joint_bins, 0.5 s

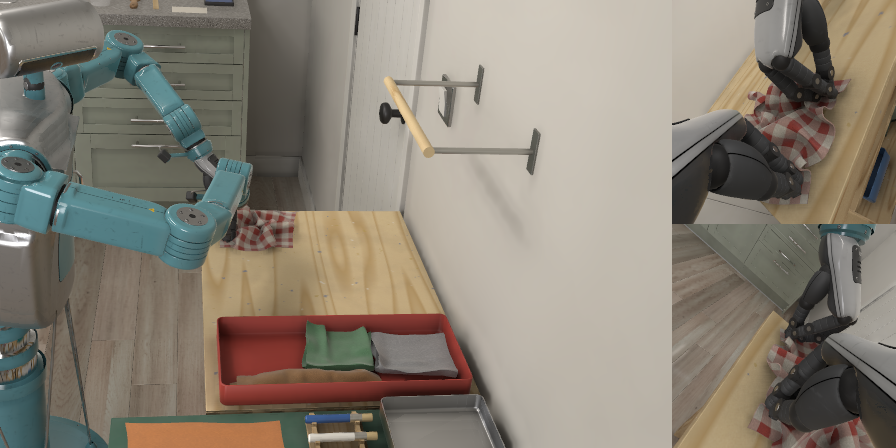R joints 87 10 -86 86 81 -54 -10, 479 104 16, 0 0 -100, 11 99 0, 0, tips 13 45 123, 21 50 125, 4 49 125. L joints 108 67 -116 129 50 -45 50, 466 223 16, 0 0 -100, -88 47 0, 0, tips 14 -44 125, 22 -49 125, 4 -46 125. Torso joints 217. Base. Camera 376 -1736 1019, 16 87 -46, 99 -15 8

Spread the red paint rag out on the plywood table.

137 131 135 134 134 118 132 0 128 128 128 128 128 128 128 128 128 144 132 134 130 159 122 104 0 128 128 128 128 128 128 128 128 128 128 128 128 128
